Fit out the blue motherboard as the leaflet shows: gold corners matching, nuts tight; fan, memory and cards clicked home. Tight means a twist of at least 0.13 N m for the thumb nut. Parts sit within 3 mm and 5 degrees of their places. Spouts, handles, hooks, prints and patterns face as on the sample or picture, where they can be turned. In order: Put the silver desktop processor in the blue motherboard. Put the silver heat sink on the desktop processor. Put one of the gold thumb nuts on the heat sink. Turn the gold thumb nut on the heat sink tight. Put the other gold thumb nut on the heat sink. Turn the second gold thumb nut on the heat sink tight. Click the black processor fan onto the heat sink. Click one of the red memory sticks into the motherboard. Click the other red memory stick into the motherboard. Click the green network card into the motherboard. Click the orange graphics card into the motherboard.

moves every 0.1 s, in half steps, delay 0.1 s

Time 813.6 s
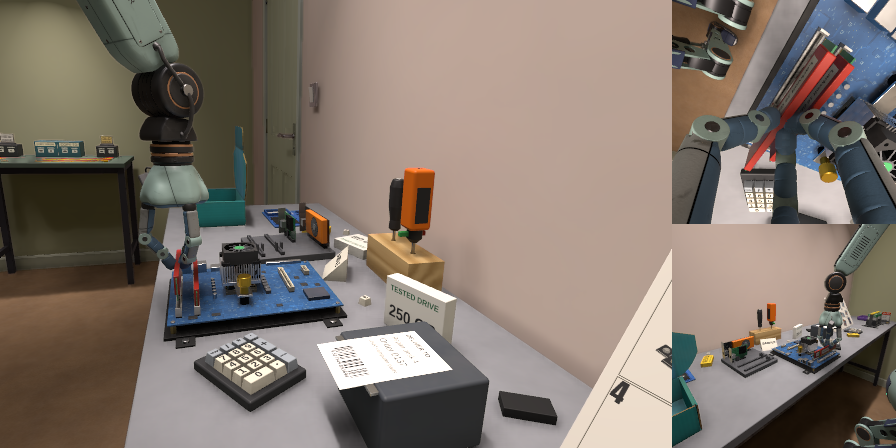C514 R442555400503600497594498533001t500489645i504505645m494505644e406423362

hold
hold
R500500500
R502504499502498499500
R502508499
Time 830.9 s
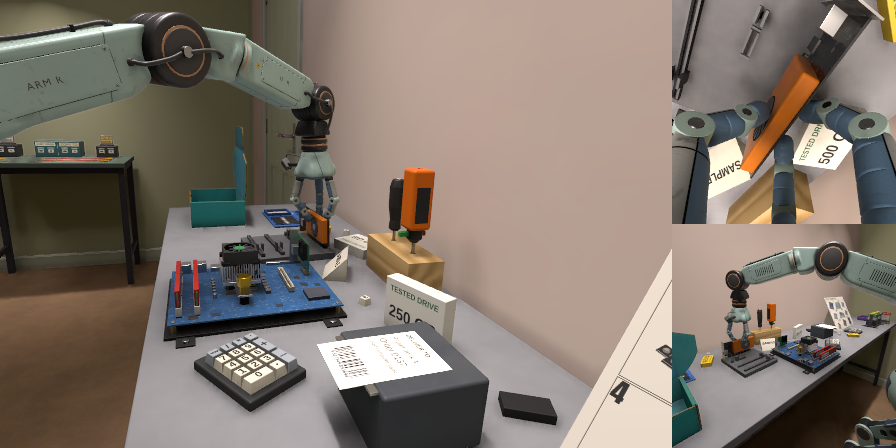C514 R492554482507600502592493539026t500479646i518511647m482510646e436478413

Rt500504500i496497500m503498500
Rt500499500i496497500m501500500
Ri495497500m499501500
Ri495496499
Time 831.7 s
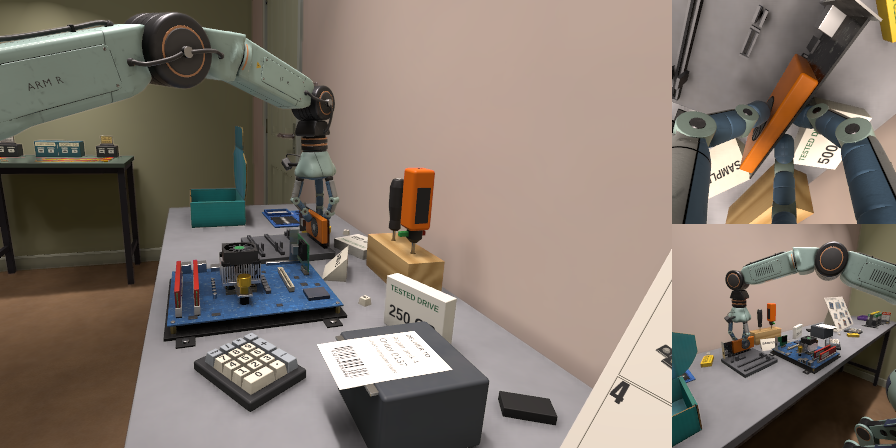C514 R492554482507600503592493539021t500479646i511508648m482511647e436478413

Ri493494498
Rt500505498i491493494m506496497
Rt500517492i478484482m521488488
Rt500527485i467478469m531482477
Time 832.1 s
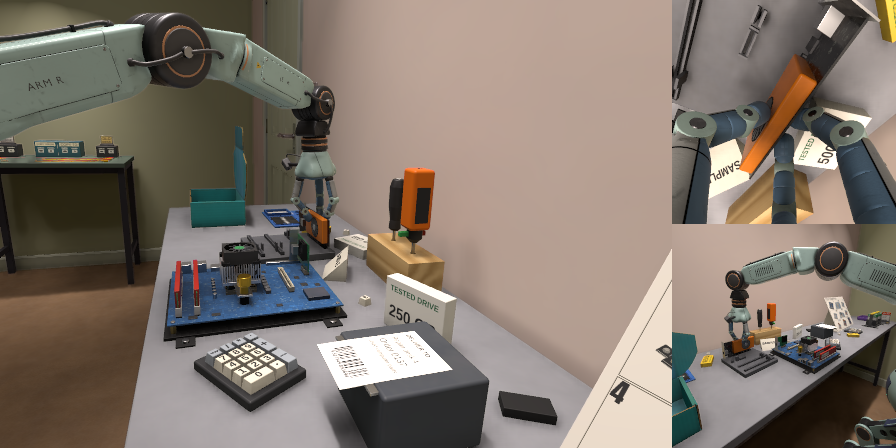C514 R492554482507600503592493539015t500480646i507507647m485509645e436478413

Rt500530482i469477468m528482477
Rt500530481i472477470m523484480
Ri473477471m526483477
hold
Rt500529482
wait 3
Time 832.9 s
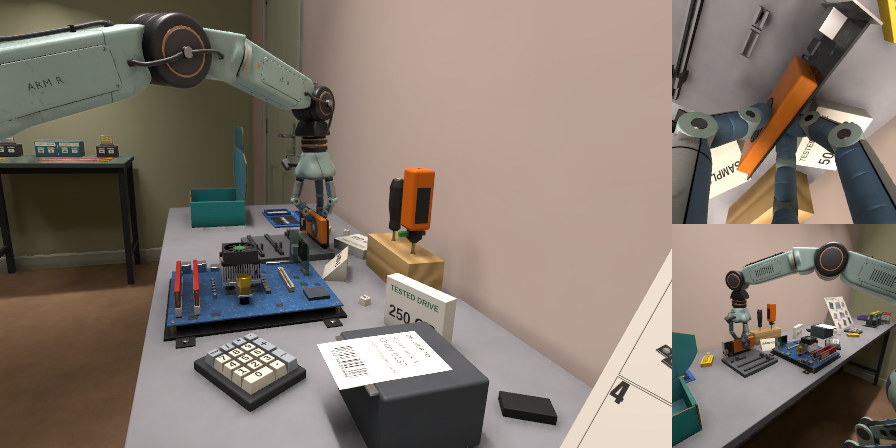C514 R492554482507600502592493539008t500481645i502506645m492507642e436478413

R500496500i474476472m525483478
hold
hold
hold
R500486500
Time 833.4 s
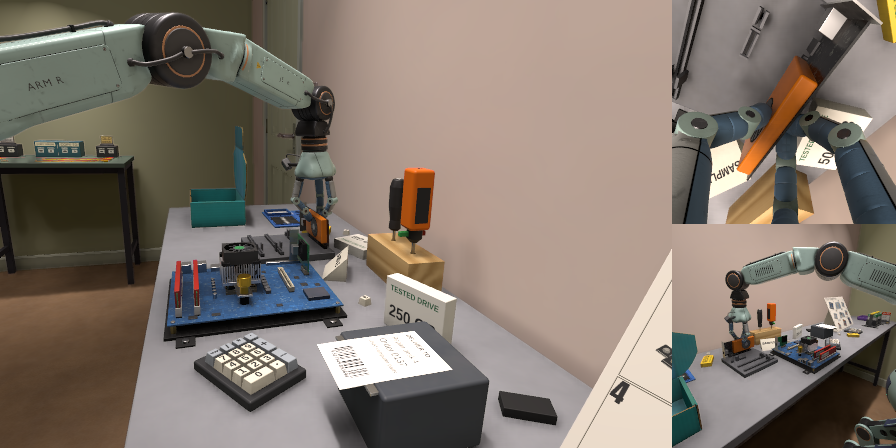C514 R492554482507600502592493539008t500481645i502506645m492507642e436478413

R499470498t500530481i475475472
R497458490
R496450478
R487444451501502502500
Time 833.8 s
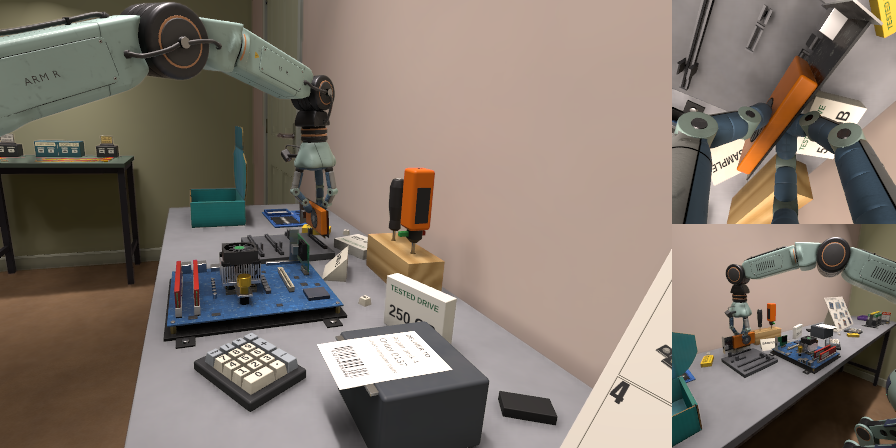C514 R492547481507600503592493539008t500481645i503506645m492507642e435475412

R479442426499502503500i475474473
R471442409499502503500
R466450408499502503500
R460458404497504504500
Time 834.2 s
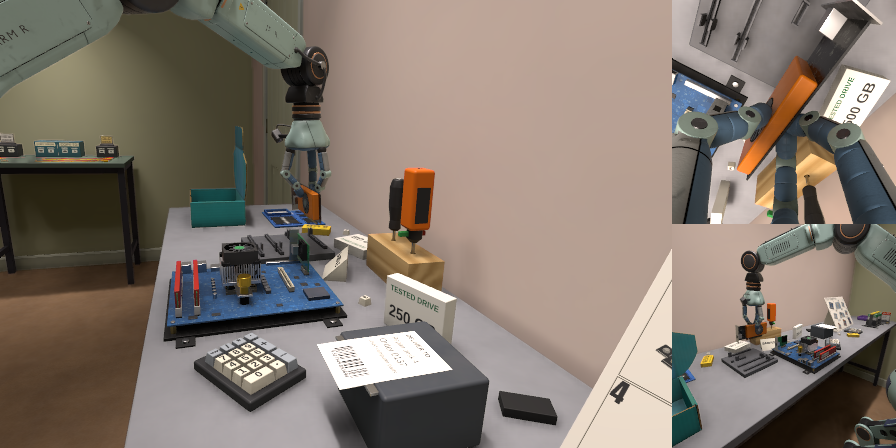C514 R487536465506600503592493538007t500481645i503506645m492507642e431455400

R461470403t499530481i476474473
R471490400497502504500
R484510394497502504500
R496528397497502504500
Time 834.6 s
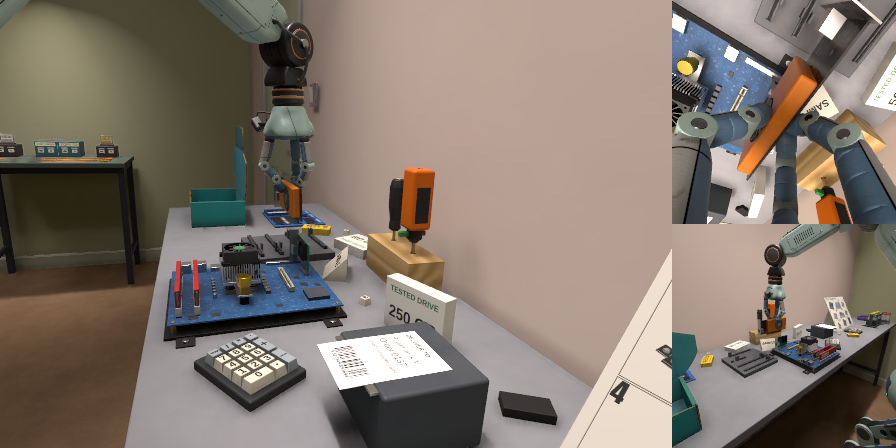C514 R480532443505600502593495536007t500481645i503506645m493507642e424438384

R505538402499502503500t499530481i477473474
R507548410499502503500
R507550428t499530480
R503548456498502501500
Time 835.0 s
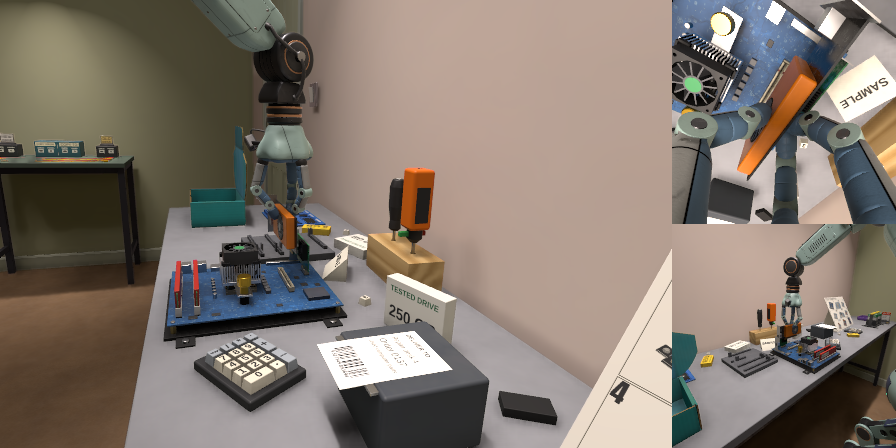C514 R480541423503600502594497535007t500481645i503506645m493506642e422433375

R500540482
R500524496
Rt499531480i478473475
hold
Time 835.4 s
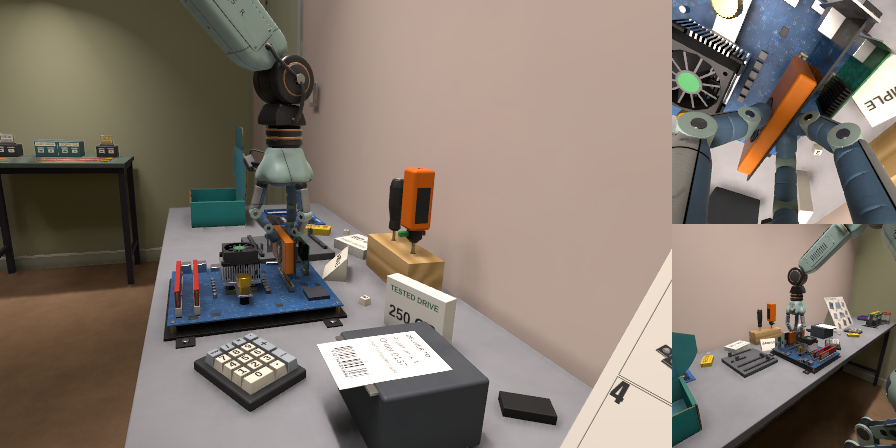C514 R481548419503600501594497534007t500481645i503506645m493506642e425435374

hold
R501506502498500501500
R501512502497502504500t499531479i479472475
hold
R500502500
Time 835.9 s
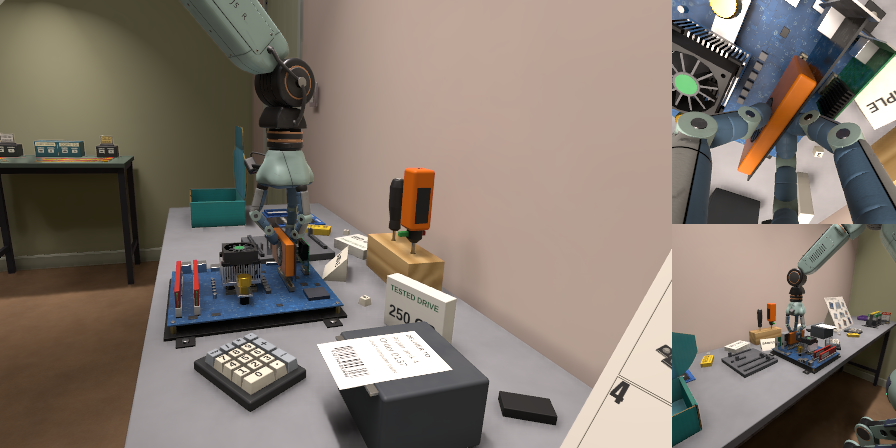C514 R481550419502600500594498533007t500481645i503506645m493506642e426436375

Rt500529483i469478467
hold
hold
hold
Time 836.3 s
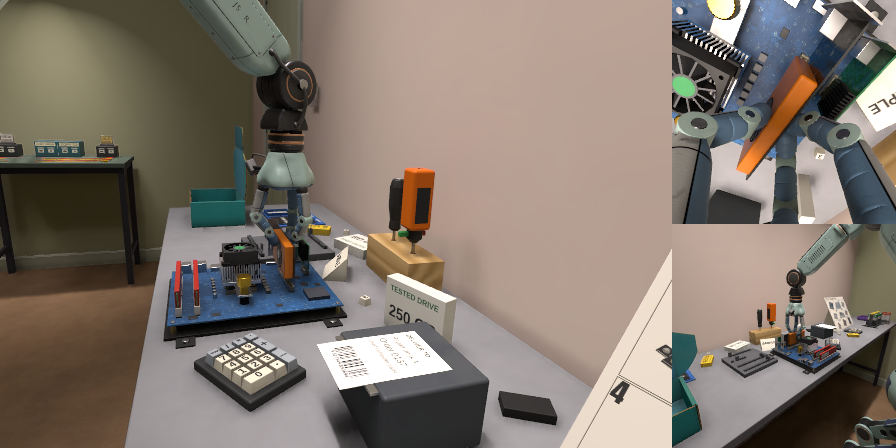C514 R481550419501600500594499533007t500481645i502506645m493506642e426436376

hold
hold
R500500500
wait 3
Rt500529482i471477468
R499502498502500499500
R497504499
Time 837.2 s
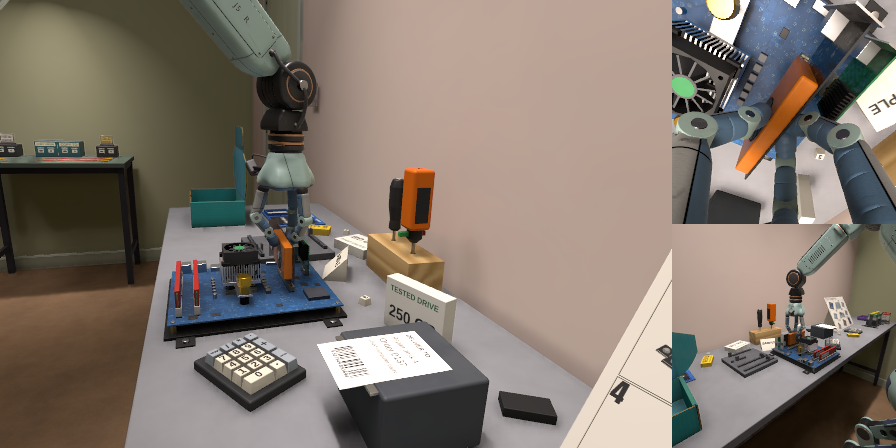C514 R481550419501600500594499533007t500481645i502506645m492506642e426436376

R500508500
R501510502
R500510500
R500510500
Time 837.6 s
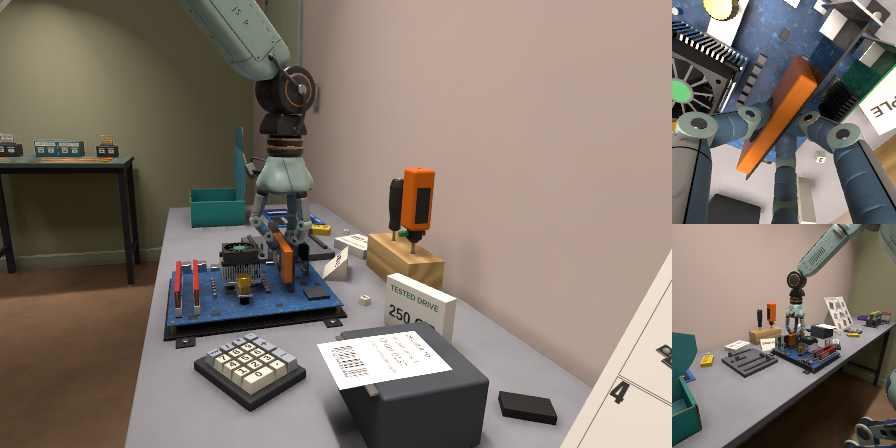C514 R481552419502600501594498533007t500481645i502506645m493506642e427436376

R500512500
R500498500
hold
hold
